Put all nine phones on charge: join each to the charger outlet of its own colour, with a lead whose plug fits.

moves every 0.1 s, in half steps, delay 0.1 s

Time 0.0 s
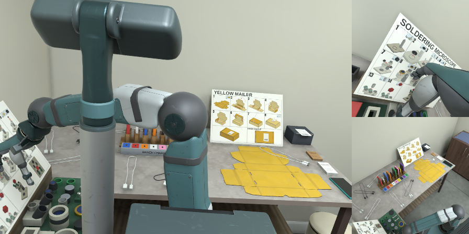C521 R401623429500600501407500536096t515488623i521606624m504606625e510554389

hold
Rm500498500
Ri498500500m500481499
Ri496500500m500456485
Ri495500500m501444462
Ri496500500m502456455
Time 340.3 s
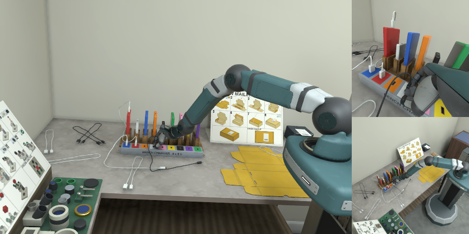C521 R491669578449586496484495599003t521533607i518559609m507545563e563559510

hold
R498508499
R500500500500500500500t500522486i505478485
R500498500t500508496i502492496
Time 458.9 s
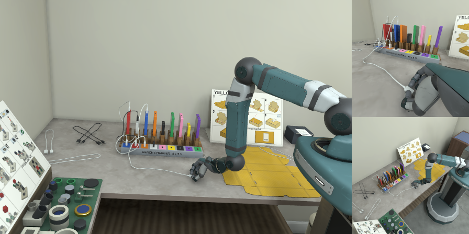C521 R536678531439579496489496599004t518532607i519558609m507544574e571552508

R500502500t500502498i500497497m500500497
hold
Rt501504498i501495498m500500497
R500502500m500500497
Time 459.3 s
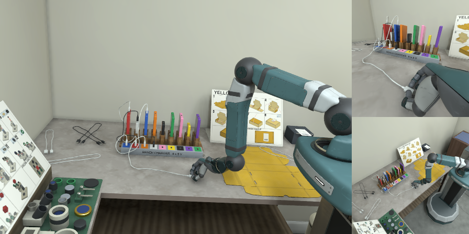C521 R536678531439579497489496599003t518532606i519557608m507544572e571552508

R498504501m500500497
Rm500500497
Rm500500497
Rt500504498i501494497m500500497
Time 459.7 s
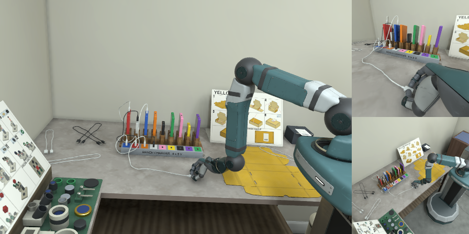C521 R536678531439579497489496599002t518533606i519557608m507544569e571552508

R500504500m500500497
Rm500500497
R500504500499498498500i501493496
R498502501502492487500t499505497m500501498
R498502499504484478500
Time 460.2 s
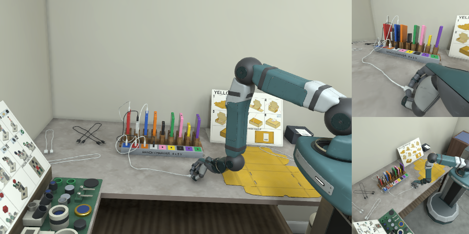C521 R536679532441580496488496599002t519533606i519557608m507544564e571552508

R498502499507480473500
R498500499507476473500t499504497i501493497
R498500499509476472500t499505497
R498502501509474474500t499504497i501494497
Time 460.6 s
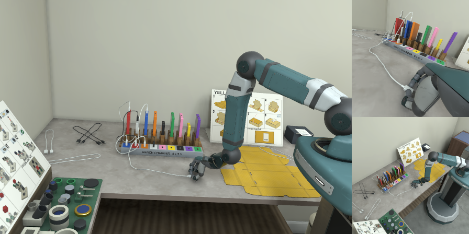C521 R536679531458591492471495596002t519533606i518557608m507545563e571546507

R498502501510474476500t499503498
R498502499510474476500t499504497
R498502499510472478500t499505497i501493497
R498502499513472480500
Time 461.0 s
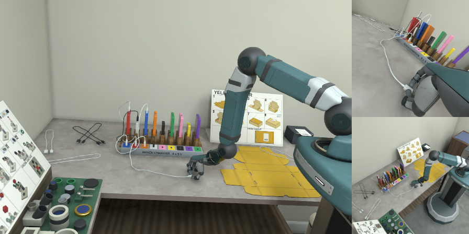C521 R536679531477597493452495588002t519533606i518557608m507545563e571543506

R498502499513472481500
R498502499513472481500
R498502499516472483500
R498500499516472485500
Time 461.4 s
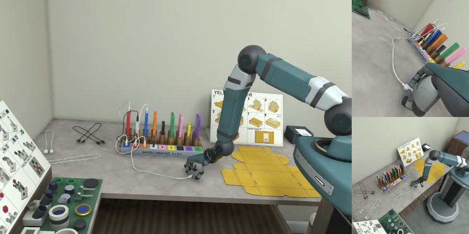C521 R536679532492600500434495575002t518533606i518557608m507545563e571541504

R498500499516472485500
R499502498516472485500t499504498
R499502498519472486500t499503498i501494497
R499502498519472488500t499502498
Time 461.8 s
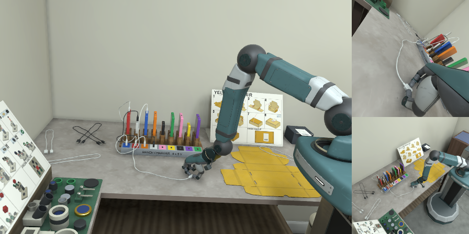C521 R536679532502599512419495558002t518533606i518557608m507545563e570540503

R499502498519472488500t499503498
R499502498519472488500t499504498i501493497
R499502496522472489500t500504497i502493496
R499502496522474491500t500505497
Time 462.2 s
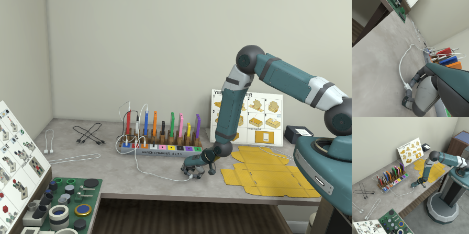C521 R536679532507596527408495539002t517533606i518557608m507545563e569541503

R501502498523474493500
R501502498526476495500
R501502498526476495500
R501504498527476494500
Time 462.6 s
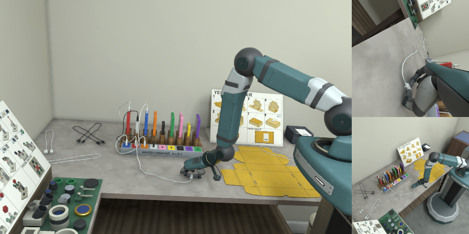C521 R536678532505589546402495520002t517534606i520557608m507545563e568543502

R499504498528478496500
R501502498529480498500
R501502498531480499500
R501504498531480499500
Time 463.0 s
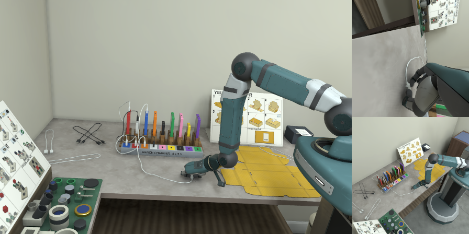C521 R536678532498577564400496502002t517534606i520557608m507545563e566547501

R501504498532482501500
R502504499530486502500
R502502499519492501500
hold
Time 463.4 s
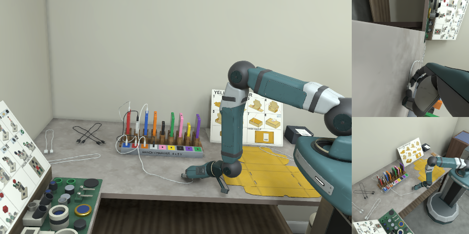C521 R536678532490561578401497489002t517534606i520557608m507545563e564554501

hold
R501502502t501507496i501490495
Rt502515491i502483489m500500501
R500494500t503524484i504476482
R500484500496502499500t503525483i504475480
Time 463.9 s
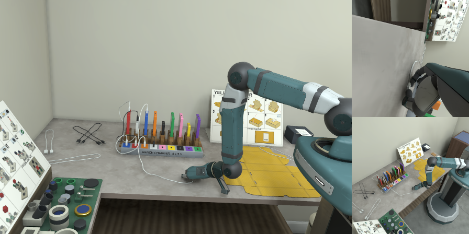C521 R536677532489560579401497489002t518534606i520557608m507545563e564555501

R499462502487506500500t504525483i505475481m500500499
R499442502479510500500t503521486i504478484m500501498
R499432502476514505500t503518489i504482488m500501497
R496430507474518510500t502514491i503485490
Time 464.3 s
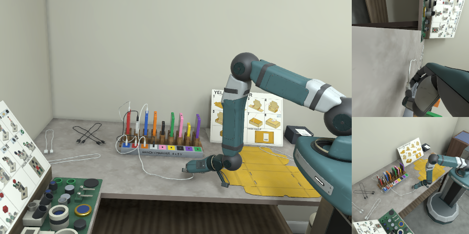C521 R536670532493567574400497493002t518533607i519556609m507545563e566544500

R487438519474520510500t502513492i503486491m500500499
R477446528474522510500m500500501
R466456539474522510500
R458462550474522510500
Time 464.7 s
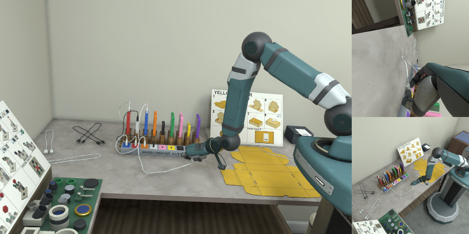C521 R533657535497580560401489509003t518533608i518556609m507546561e572528498

R455466553476524511500
R455466553476524511500
R455464553476524509500
R455466553476524509500
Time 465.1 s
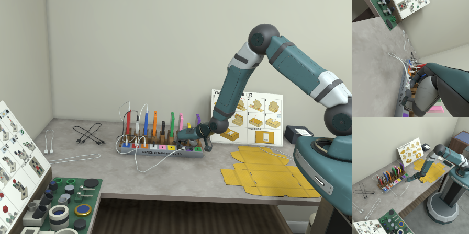C521 R524650546499590544406485529003t518533608i518556609m507546562e575522497

R455466553478524511500
R455466553478524511500
R457466552478524511500
R458466554478526511500
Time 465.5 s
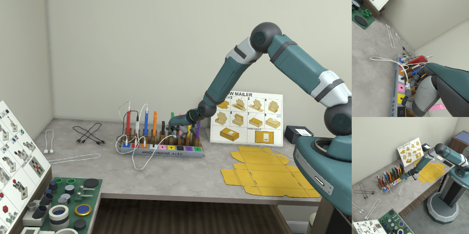C521 R514642557499596527414485549003t518533608i518556609m507546562e577522498

R458466554478526511500
R458468554478526509500
R460468554479526508500
R463470553480526510500
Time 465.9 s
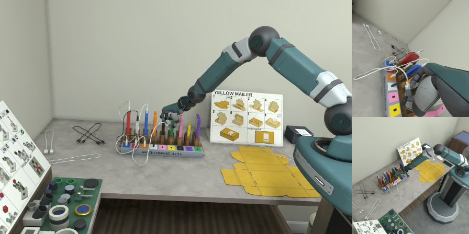C521 R505635568495599510426490567003t518533608i518556609m507546562e576526501

R471474550483528513500
R480482545486528515500t501515491i503485491m500499500
R491492540488528516500t501514492i503486492
R500498535491528519500
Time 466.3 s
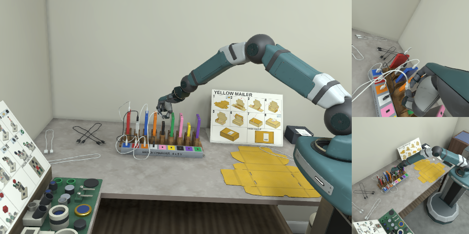C521 R498630579487599498443494582003t518533608i518556609m507546562e575532505

R504500534491528519500
R503500532491528519500
R506500534491528519500i503487491
R506500534492528521500
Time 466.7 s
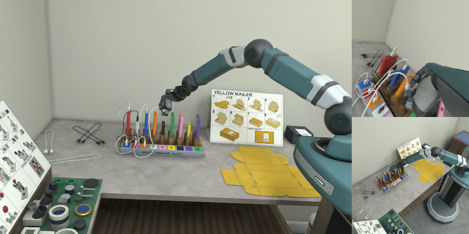C521 R497629586472596494462495592002t518533608i518556609m507545562e576536507

R506502534492526521500
R506502534491526519500
R506500534490526522500
R508502533490526522500
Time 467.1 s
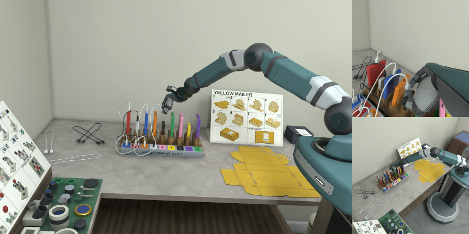C521 R498629594456590495482497598002t518533608i518556609m507545562e578540510

R508502533490526522500
R507500531492524521500
R506500519496514514500
Rt501514491
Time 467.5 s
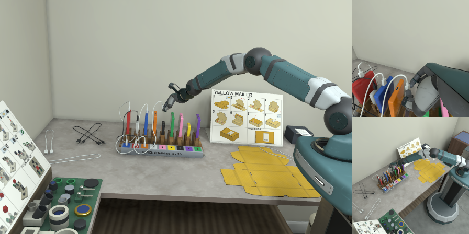C521 R499629601441581498502503600002t518533608i518556609m507545562e579544513

hold
R500500500500500500500
R498500501
R481502499498500499500t501513492i503488492
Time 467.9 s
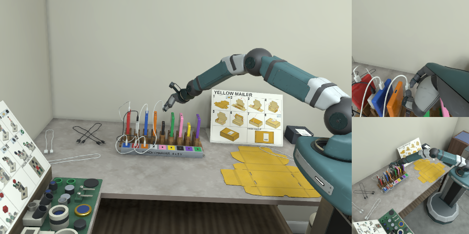C521 R499629602440580499504504600002t518533608i518556609m507545562e579544513

R462504499496498499500t501512493
R458506498496498499500i502488493
R466504498496500501500t500512493
R474502497496500501500t500511493i501489493
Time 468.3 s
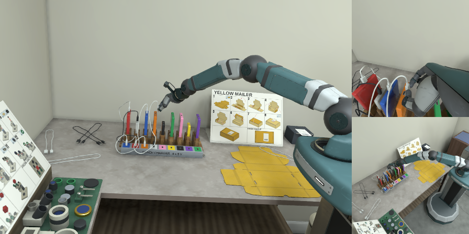C521 R492630602440580496503507600002t518533607i522556609m507545562e576550513

R480502497i496490493
R487506500t504511494i494491494
R496510501
R500512500
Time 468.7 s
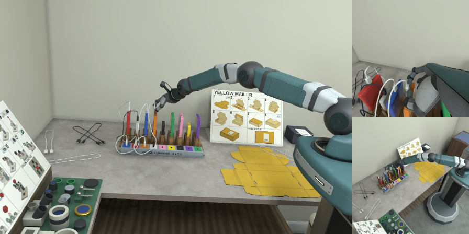C521 R488631601440580494502509600001t515534607i524555609m507545562e575556512

R500510500
R500506500
Rt504510494i498489493
hold
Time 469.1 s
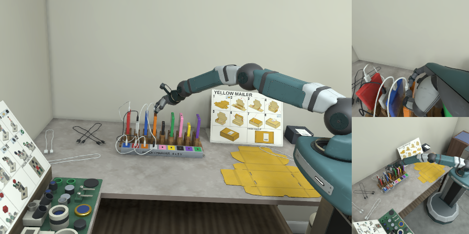C521 R488633601439579495502509600001t517534607i522556609m507545562e575557513

hold
hold
hold
hold
R500504500
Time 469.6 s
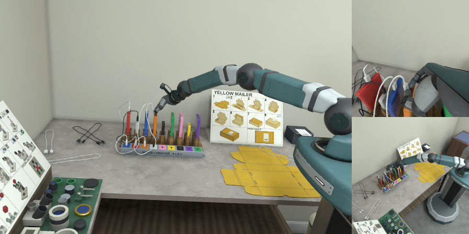C521 R488633601439579495502509600002t519533607i519556609m507545562e575557513

R500506500
Rt500512493
Rt501514491i503487492
Rt501516490i503485491
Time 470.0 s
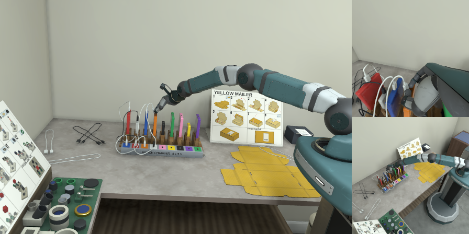C521 R488633601439579495502508600002t520533607i519556608m507545562e575558513

R500506500t501518489i504484489
Rt501521486i504481486
Rt502522485i505480485
R502506499
